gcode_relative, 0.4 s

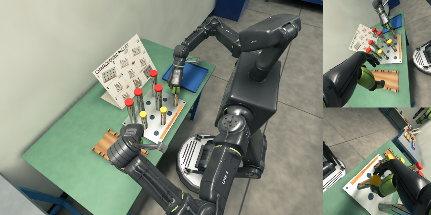R 350 -44 164, 0 1 -100, -12 99 1, 29, tips 15 22 124, 24 66 125, 6 67 124, -10 43 56, -22 42 51. L 352 388 336, 0 0 -100, -42 91 -1, 52, tips 15 -14 124, 24 -80 125, 6 -80 125, -10 -40 66, -22 -39 59. Base. Camera 164 597 977, 23 -51 -83, -92 -40 0

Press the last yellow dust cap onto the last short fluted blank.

T1 G91 G1 X1.4 Y-0.2 Z11.9 A0.0 B0.0 C0.0 S16.4
T1 M100 (thumb) -3.8 -29.3 9.9
T1 M100 (index) 1.8 15.1 4.7
T1 M100 (middle) 0.4 12.8 4.3
T2 G91 G1 X0.8 Y0.1 Z-0.4 A0.0 B0.0 C0.0 S52.0
